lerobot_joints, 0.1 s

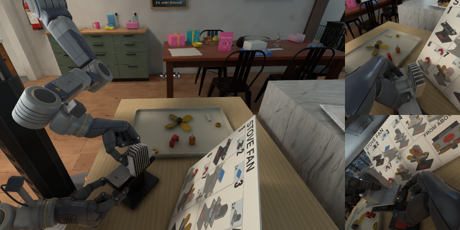R joints 55 15 -65 63 116 -40 -27, 539 -63 84, 15 97 -18, 99 -15 -1, 29, tips 14 18 124, 14 78 125, 6 45 63, -10 43 56, -22 41 51. L joints -16 45 -50 65 -14 -107 143, 553 -3 143, 52 -8 -85, -15 -99 0, 19, tips 15 -24 124, 15 -72 125, 6 -45 63, -10 -42 57, -22 -41 52. Torso joints 663. Base. Camera 801 -249 497, -37 74 -56, 90 45 -1
{"right_j1.pos": 54.5, "right_j2.pos": 15.1, "right_j3.pos": -65.2, "right_j4.pos": 63.0, "right_j5.pos": 116.2, "right_j6.pos": -39.5, "right_j7.pos": -27.4, "right_grip.pos": 30, "right_thumb_x.pos": 14.0, "right_thumb_y.pos": 17.7, "right_thumb_z.pos": 124.4, "right_index_x.pos": 14.1, "right_index_y.pos": 77.9, "right_index_z.pos": 125.2, "right_middle_x.pos": 6.5, "right_middle_y.pos": 44.7, "right_middle_z.pos": 62.8, "right_ring_x.pos": -9.9, "right_ring_y.pos": 43.0, "right_ring_z.pos": 55.7, "right_little_x.pos": -21.7, "right_little_y.pos": 41.3, "right_little_z.pos": 51.2, "left_j1.pos": -16.3, "left_j2.pos": 44.9, "left_j3.pos": -50.3, "left_j4.pos": 65.2, "left_j5.pos": -14.1, "left_j6.pos": -107.1, "left_j7.pos": 143.3, "left_grip.pos": 20, "left_thumb_x.pos": 14.7, "left_thumb_y.pos": -23.6, "left_thumb_z.pos": 124.1, "left_index_x.pos": 14.6, "left_index_y.pos": -71.5, "left_index_z.pos": 125.1, "left_middle_x.pos": 6.4, "left_middle_y.pos": -44.6, "left_middle_z.pos": 62.9, "left_ring_x.pos": -9.7, "left_ring_y.pos": -42.3, "left_ring_z.pos": 56.6, "left_little_x.pos": -21.9, "left_little_y.pos": -41.5, "left_little_z.pos": 51.5, "t1.pos": 663.3, "forward.pos": 0.0, "left.pos": 0.0, "turn_left.pos": 0.0}

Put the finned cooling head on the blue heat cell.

{"right_j1.pos": 54.5, "right_j2.pos": 15.2, "right_j3.pos": -65.1, "right_j4.pos": 62.9, "right_j5.pos": 116.2, "right_j6.pos": -39.6, "right_j7.pos": -27.6, "right_grip.pos": 14, "right_thumb_x.pos": 15.3, "right_thumb_y.pos": 51.8, "right_thumb_z.pos": 114.3, "right_index_x.pos": 19.1, "right_index_y.pos": 42.9, "right_index_z.pos": 115.1, "right_middle_x.pos": 6.5, "right_middle_y.pos": 44.8, "right_middle_z.pos": 62.7, "right_ring_x.pos": -10.1, "right_ring_y.pos": 43.3, "right_ring_z.pos": 55.4, "right_little_x.pos": -21.1, "right_little_y.pos": 40.6, "right_little_z.pos": 51.4, "left_j1.pos": -16.6, "left_j2.pos": 44.5, "left_j3.pos": -50.2, "left_j4.pos": 64.6, "left_j5.pos": -14.3, "left_j6.pos": -106.5, "left_j7.pos": 143.7, "left_grip.pos": 5, "left_thumb_x.pos": 19.3, "left_thumb_y.pos": -62.2, "left_thumb_z.pos": 107.7, "left_index_x.pos": 21.9, "left_index_y.pos": -30.4, "left_index_z.pos": 107.1, "left_middle_x.pos": 6.4, "left_middle_y.pos": -44.6, "left_middle_z.pos": 62.8, "left_ring_x.pos": -9.8, "left_ring_y.pos": -42.0, "left_ring_z.pos": 56.5, "left_little_x.pos": -21.2, "left_little_y.pos": -40.6, "left_little_z.pos": 52.3, "t1.pos": 663.3, "forward.pos": 0.0, "left.pos": 0.0, "turn_left.pos": 0.0}
